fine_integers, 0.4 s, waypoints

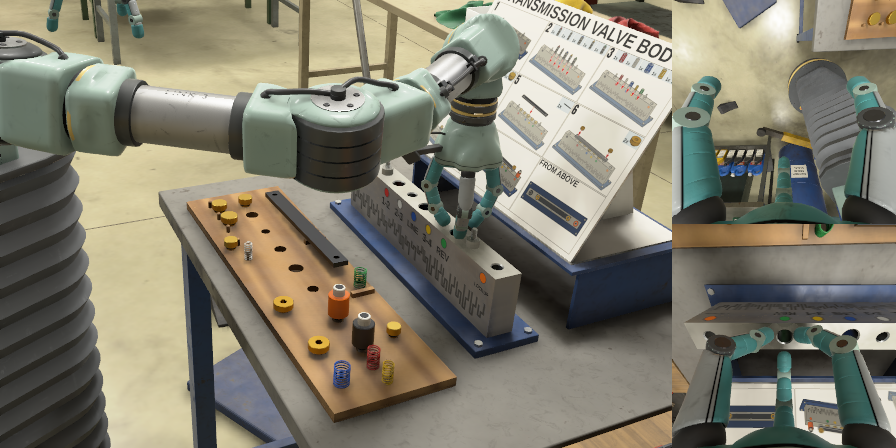R 488 -555 121, 0 0 -100, 85 53 0, 28, tips 0 -22 147, 19 10 146, -19 11 146. L 439 110 281, 0 0 -100, 0 -100 0, 142, tips 0 82 147, 71 -41 147, -71 -41 147. Base. Camera -411 -1007 644, 71 52 -48, 61 -79 4
48761,-55493,12095,-15173,-27504,38,2760,0,-2203,14652,1877,1044,14637,-1886,1110,14620,43892,10951,28072,-31396,-15,30,14210,0,8201,14657,7109,-4106,14653,-7108,-4105,14653,0,0,0

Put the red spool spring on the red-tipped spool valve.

43246,-56042,13340,-8069,-30348,31,2877,0,-2238,14653,1890,1063,14634,-1829,1069,14627,43883,10940,28078,-31407,-14,15,14210,0,8202,14656,7109,-4106,14653,-7108,-4105,14653,2,9,6
